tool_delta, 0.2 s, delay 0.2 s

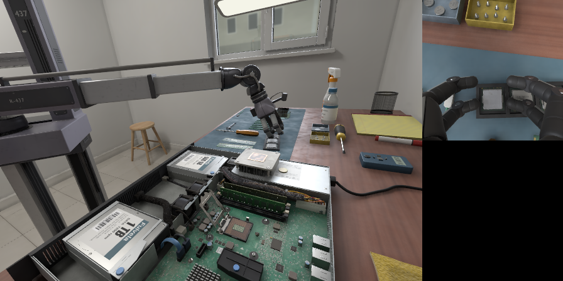R 236 273 685, 42 90 -15, -34 0 -94, 38, tips 19 -27 131, 18 27 131, -18 28 131, -18 -28 131. Camera 1048, -3 37 93, 100 9 0

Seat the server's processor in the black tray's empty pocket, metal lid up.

R521500459500502500501t500500500i500500500m500499500r500500501
